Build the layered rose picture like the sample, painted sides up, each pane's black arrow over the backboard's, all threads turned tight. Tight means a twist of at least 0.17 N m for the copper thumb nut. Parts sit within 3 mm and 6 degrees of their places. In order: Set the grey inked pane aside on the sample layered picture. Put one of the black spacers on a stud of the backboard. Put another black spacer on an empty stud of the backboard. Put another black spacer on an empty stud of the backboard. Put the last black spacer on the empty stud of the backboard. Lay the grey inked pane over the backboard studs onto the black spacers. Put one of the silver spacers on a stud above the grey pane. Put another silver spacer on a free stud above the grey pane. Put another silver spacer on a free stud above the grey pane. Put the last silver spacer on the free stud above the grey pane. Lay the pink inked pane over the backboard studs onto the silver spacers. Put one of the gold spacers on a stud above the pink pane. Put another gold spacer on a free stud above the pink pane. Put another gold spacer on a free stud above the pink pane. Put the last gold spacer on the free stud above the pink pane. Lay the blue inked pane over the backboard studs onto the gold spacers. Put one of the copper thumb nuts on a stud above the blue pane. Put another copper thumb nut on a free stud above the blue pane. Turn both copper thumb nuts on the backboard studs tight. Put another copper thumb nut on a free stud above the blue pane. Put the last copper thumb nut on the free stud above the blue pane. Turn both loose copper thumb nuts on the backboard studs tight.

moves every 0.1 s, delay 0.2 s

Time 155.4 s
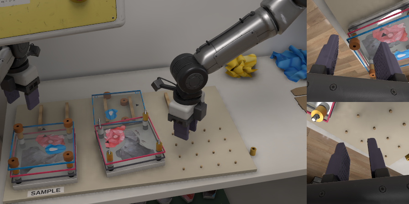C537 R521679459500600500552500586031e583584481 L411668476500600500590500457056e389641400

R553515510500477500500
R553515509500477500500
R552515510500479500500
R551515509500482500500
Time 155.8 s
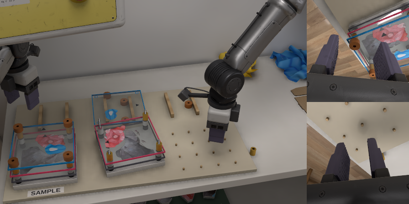C537 R543686463500600500522500598031e584575490 L411668476500600500590500457056e389641400

R545513508500487499500
R537511506500491499500
R525511505
R516511503500498500500
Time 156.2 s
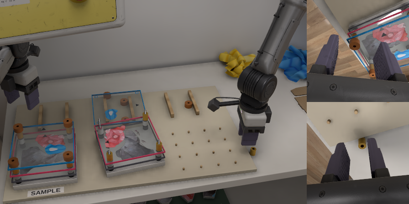C537 R564692466500600500496500600031e585571493 L411668476500600500590500457056e389641400

R507508501
hold
hold
hold
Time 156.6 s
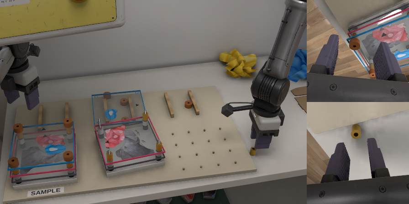C537 R571696467500600500492500600031e585573491 L411668476500600500590500457056e389641400

R499507500
R499515500
R499519500
R500517500500500500469
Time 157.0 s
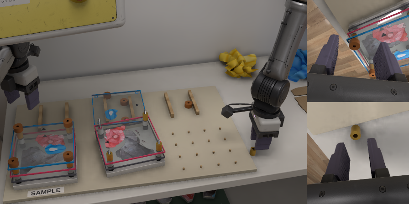C537 R571698468500600500492500600031e584573491 L411668476500600500590500457056e389641400

R500512500
hold
hold
hold
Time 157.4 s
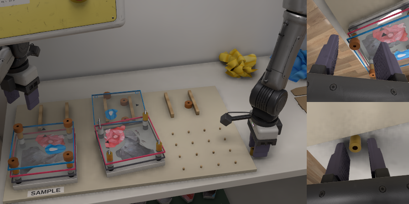C537 R571704467500600500492500600031e584579487 L411668476500600500590500457056e389641400

hold
hold
hold
hold
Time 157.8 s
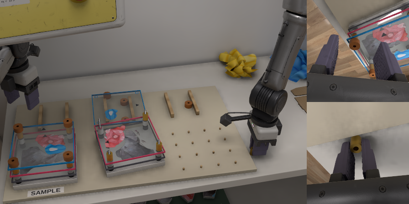C537 R571704467500600500492500600015e584579487 L411668476500600500590500457056e389641400

R498491500
R492482501500501500500
R478479502500502500500
R462481503500503500500
R450482503500505500500
R447483504500506500500
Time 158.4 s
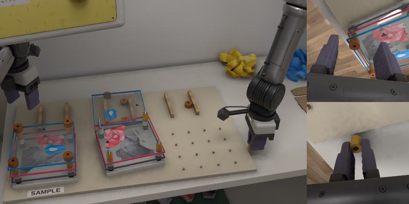C537 R567698468500600500493500600015e584575490 L411668476501600500590500457056e389641400

R447483503500507500500
R446484503500508501500
R446484504500509501500
R447484504500509500500
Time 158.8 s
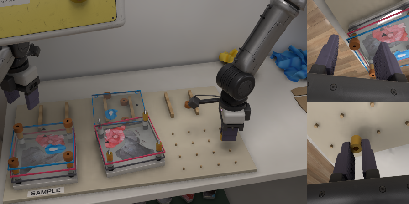C537 R547691469501600500501500600015e584576492 L411668476500600500590500457056e389641400

R446483504500510500500
R446483504500510500500e492528492
R446483505500510500500
R447484505500509500500
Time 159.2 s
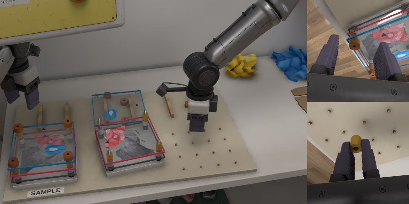C537 R525684471500600500514500599015e582583489 L411668476500600500590500457056e389641400

R447484503500509501500
R447484503500509501500
R446483504501509500500
R446483504500508500500
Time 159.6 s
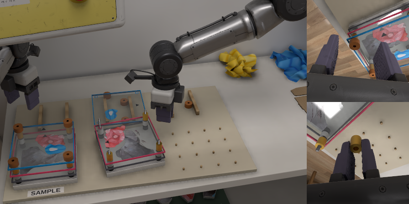C537 R503677473500600500527500596015e577598484 L411668476500600500590500457056e389641400

R446484504500507500500
R448485504500506500500
R455486503500505500500
R464489502500503500500
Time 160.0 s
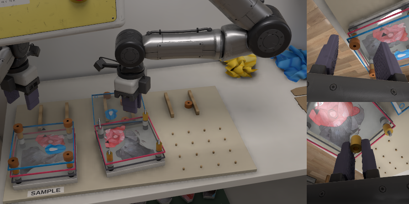C537 R478670475500600500539500592015e557623475 L411668476500600500590500457056e389641400

R476498502500502500500
R484506502
R492506501
hold
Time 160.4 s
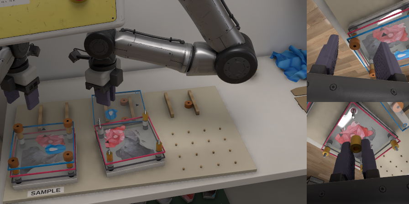C537 R466666476500600500543500590015e547631473 L411668476500600500590500457056e389641400

hold
hold
hold
hold
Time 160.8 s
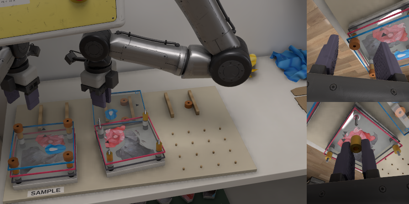C537 R464668476500600500543500590015e544633473 L411668476500600500590500457056e389641400

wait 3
R500510500e502499504
R500519500
R501523500
R501520499
R501516499
R500511500
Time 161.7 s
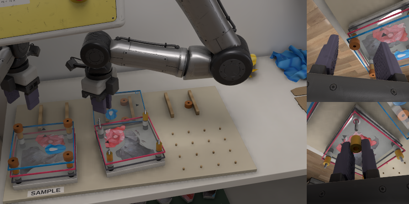C537 R464675476500600500543500590015e545632474 L411668476500600500590500457056e389641400

R500508500
R500507500
R500511500
R500515500
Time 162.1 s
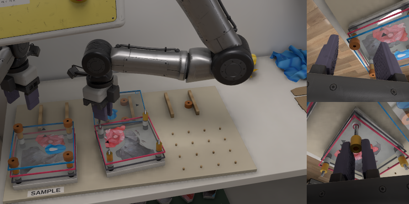C537 R464679476500600500543500590015e545632473 L411668476500600500590500457056e389641400

R500518500
R500517500500500500514
R500511500
R500505500
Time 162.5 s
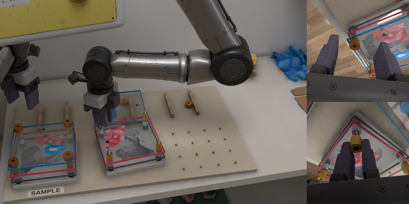C537 R464685476500600500543500590015e545632473 L411668476500600500590500457056e389641400

hold
hold
hold
hold
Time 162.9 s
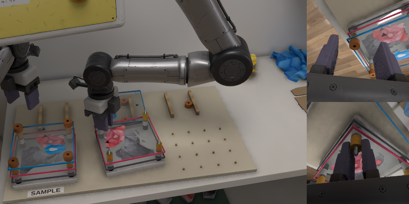C537 R464688476500600500543500590015e545632473 L411668476500600500590500457056e389641400

hold
hold
R500490500
R502481503500499500528
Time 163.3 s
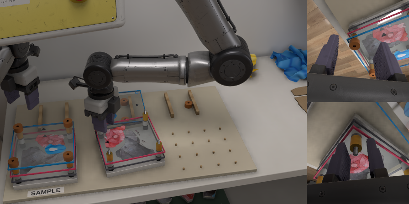C537 R464688476500600500543500590029e545632473 L411668476500600500590500457056e389641400

R507479512501492499500
R512483521502486499500
R509490517502489500500 Le484503506
Le470505512
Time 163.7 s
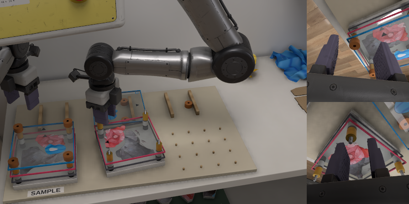C537 R465681479500600501537499593035e546632475 L411668476500600500590500457056e389641400

R500501500500499500500 Le464505515
Le466503516
R504502507501490499500 L506503504500499499500e480503516
R508505515503476499500 L513507509499497499500
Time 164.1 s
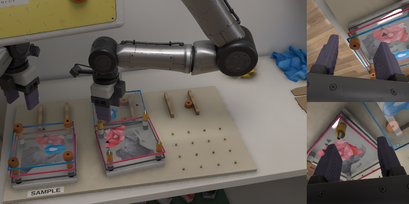C537 R467680482500600502530498595057e549630480 L411668476500600500590500457056e380642404

R511507521505466500500 L524513517499493497500
R513507521505463500500 L533517525498488495500
R510506518504463501500 L539520528498484493500
R509506517504463501500 L542521530498481491500
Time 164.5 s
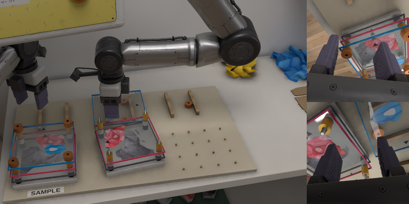C537 R470682488499600507496493600057e551627488 L418671481503600499593497463056e378644410

R508506517505463502500 L543522531499479490500
R508506516505463503500 L543522531499478490500e539498519
R508506516504463503500 L543522531500479491500e532497521
R508506516503463503500 L542522532500481491500e526497523
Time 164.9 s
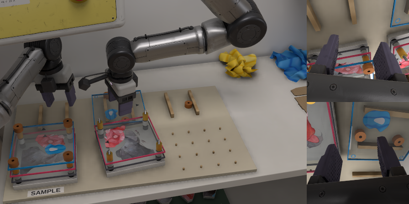C537 R474684495493599511447487584057e555620499 L435680493515599498598484490056e396645417

R508506516502463504500 L537520529501485493500e513499527
R508506516502463504500 L531517524501490495500e499502528
R508506517502463505500 L522515517501495497500e495502524
R509507518501463505500 L514514511e495502518
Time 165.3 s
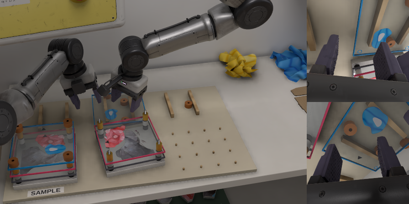C537 R478687501483598509413481545057e559611508 L451689505526597503596474513056e407644427

R512507520500465505500 L507510506e495502511
R513508521500468504500 L502505502e496501505
R511510519500478503500 Le498500501
R509512514500490501500 L500500499
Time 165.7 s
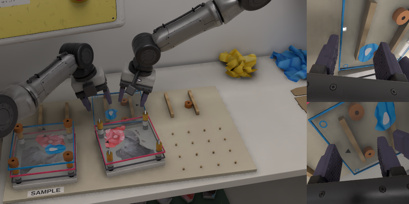C537 R482690510473596498404473492057e562600518 L457694509527596504595472516056e405645436

R505510508
R502505503
hold
hold
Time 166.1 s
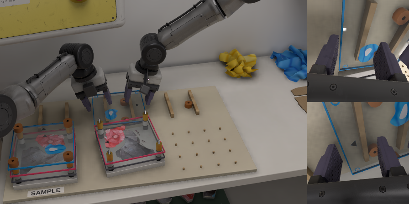C537 R485694514473596495405472484057e561599520 L457694509528596504595472516056e405645435

R500506500 L500506500
R500512499 L500512500
R499513499 L501513500
R497509499 L503509501
R495505500 L506505501e500500504
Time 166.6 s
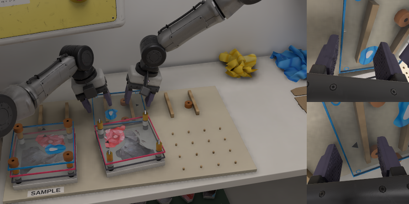C537 R485696514473596495405473484057e561600520 L457696509528596504595472516056e405645436

R494500499 L506500502e497501506
R495492499 L504492501e492502507
R497482499 L502482500e493501504
R497470499 L502470500e497500499
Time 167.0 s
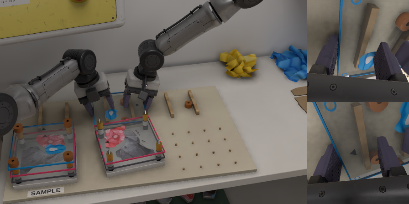C537 R483699514473596495405473484057e559602520 L458699509527596504595472516057e404645437

R496463496500501501500 L500463498500501500500
R490463486500507501500 L494463493500507500500
R483468474500514501500 L487468487500514499500
R477478465499519501500 L482478482500519499500
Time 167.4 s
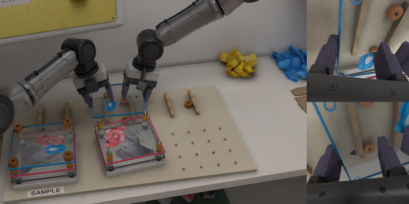C537 R483688513473596496405473485058e562597521 L458688509527596504595473515057e402645438

R476488463499520501500 L481488481500520499500
R476494465500520501500 L483494482500521499500
R476496466500520501500 L484497483500520499500
R477496467500520502500 L486497484500520499500
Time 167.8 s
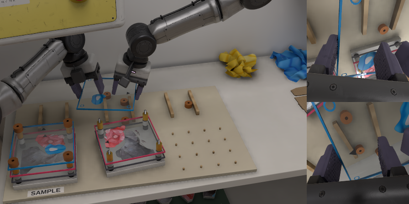C537 R476679501474596502404474507058e562603515 L451679503527596498596473493057e394647437

R477496468500521502500 L487497484500521499500
R477497470500521501500e480533474 L488497485500521499500
R476497471500520501500 L489497485500521499500
R476497472500520501500 L489497485500520499500
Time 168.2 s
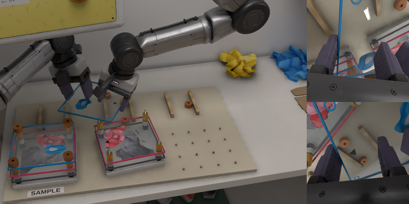C537 R468678488475596510410473533058e557616505 L444678497525596490590473467057e384647437

R477497472500520501500 L491497484500520499500
R476497472500520501500 L491498483499520499500
R475497473501521501500 L491497483499521499500
R474496474501521501500 L491497482499521499500
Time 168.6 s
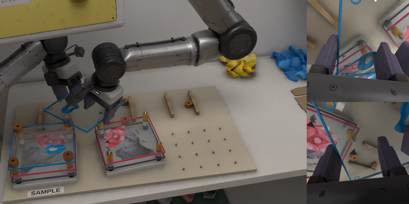C537 R459677476479596516423473558058e547628492 L439677491522596484577473443057e376647438

R474496473501520501500 L491497480500521499500
R473497473500520501500 L490497479500520500500
R472497472500521501500 L490497477499520500500
R470496471501521500500 L488497475499521499500
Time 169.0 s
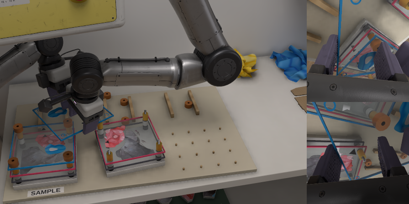C537 R450676465484596522442473577058e536637476 L435676485516596478558473423058e369646440

R469496470501520500500 L487497473499520499500
R470497471501517501500 L486497472499517499500
R474498475500514501500e469502471 L487499474499514500500
R480503480500509501500 L489504477499509500500
